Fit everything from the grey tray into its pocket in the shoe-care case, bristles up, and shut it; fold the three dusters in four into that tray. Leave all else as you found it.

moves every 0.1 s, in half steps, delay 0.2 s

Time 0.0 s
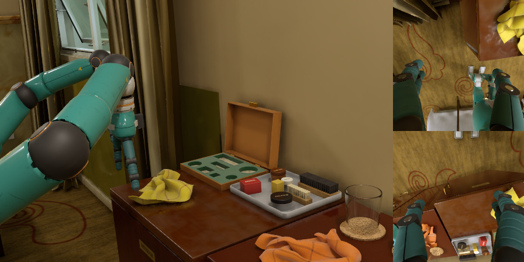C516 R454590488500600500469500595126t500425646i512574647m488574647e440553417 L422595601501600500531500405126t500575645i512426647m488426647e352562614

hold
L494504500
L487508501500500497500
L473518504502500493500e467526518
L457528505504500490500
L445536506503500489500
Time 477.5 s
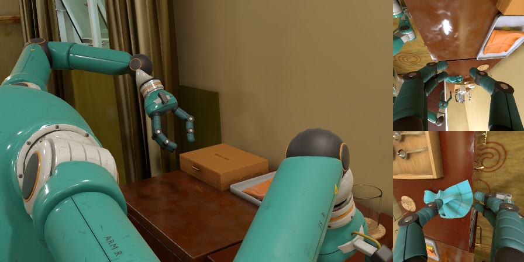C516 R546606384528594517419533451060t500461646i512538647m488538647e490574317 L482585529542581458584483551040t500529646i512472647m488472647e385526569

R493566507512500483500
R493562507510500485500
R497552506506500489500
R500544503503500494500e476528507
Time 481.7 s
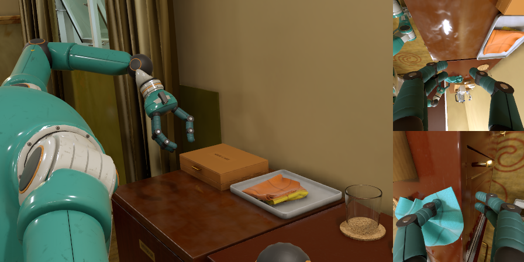C516 R545635386543586526426550455064t500458646i512540647m488540647e471589315 L482585529542581459584483551040t500529646i512472647m488472647e385527569

R486500491
R486500491
R486502491
R486502491t500501499e487482490
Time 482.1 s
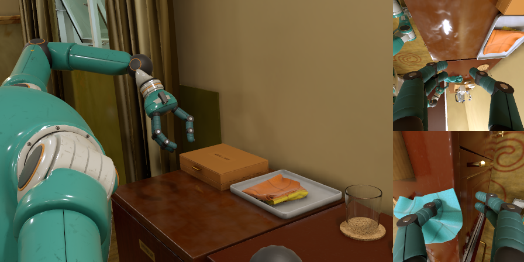C516 R542635385543586526426550455063t500459646i512540647m488540647e468588314 L482585529542581459584483551040t500529646i512472647m488472647e385527569

R485502490e488474487
R485500490e489474488
R486500491t500501500e486484491
R485502493e487488496
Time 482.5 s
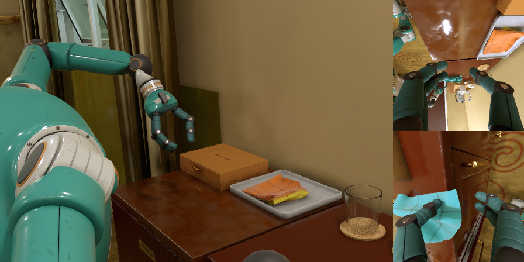C516 R539635383543586526426550455064t500459645i512540647m488540647e464585312 L482585529542581458584483551040t500529646i512472647m488472647e385527569

R489500494e489488494
R493500496e496482493
hold
R499502499
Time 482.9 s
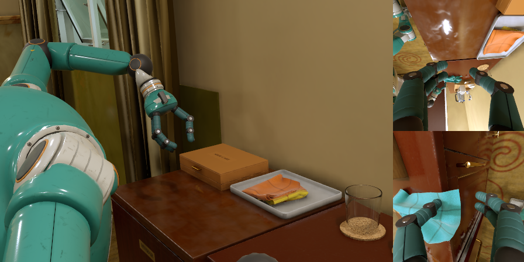C516 R536635381543586526426550455063t500459645i512540647m488540647e461581310 L482585529542581459584483551040t500529646i512472647m488472647e385527569

Rt500500501
R500500500
R500500500
hold
R500502500503500497500e496494499
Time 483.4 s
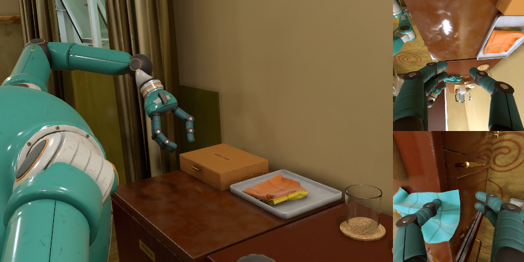C516 R535635381543586526426550455064t500459646i512540647m488540647e461580309 L482585529542581459584483551040t500529646i512472647m488472647e385527569

R501502499504498493500e485488493
R501502499509494486500e476480493
R503502500512490483500e470476490
R501504499513490482500e473474492
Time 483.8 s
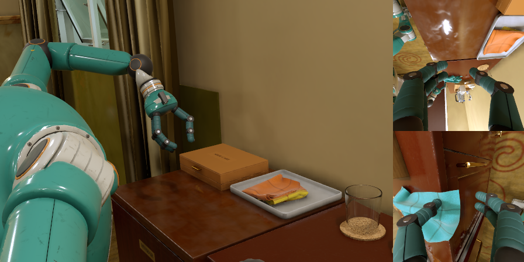C516 R536636381545585528428553455064t500459646i512540647m488540647e460579309 L482585529542581459584483551040t500529646i512472647m488472647e385527569

R501502499513490479500e475474494
R501502499513490479500e479476495
R503504500514490480500e482476493
R503502500517490481500e492474494
